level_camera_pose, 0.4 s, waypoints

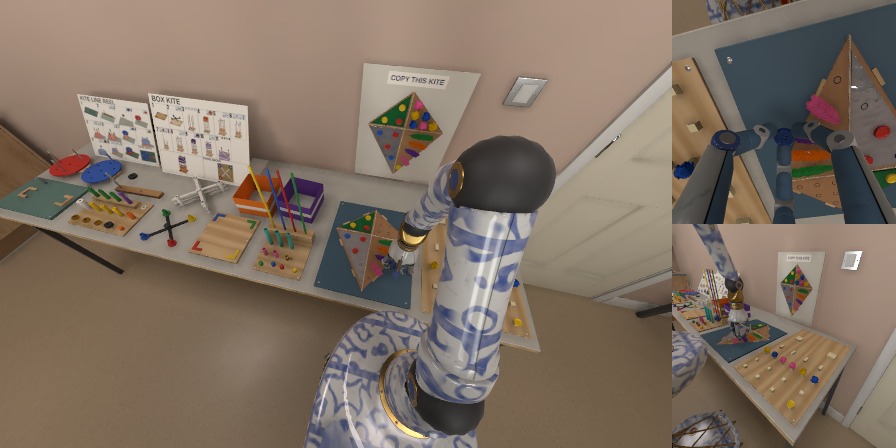R 209 708 347, 0 100 0, -56 0 83, 20, tips 0 -17 147, 16 9 146, -16 9 147. Base. Camera 1519, 0 80 60, 100 0 0
R552677337500600500444500583020t500500500i500500500m500500500 B500500500

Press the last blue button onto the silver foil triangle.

R527681345500600500444499583005t500507497i493496497m508494496
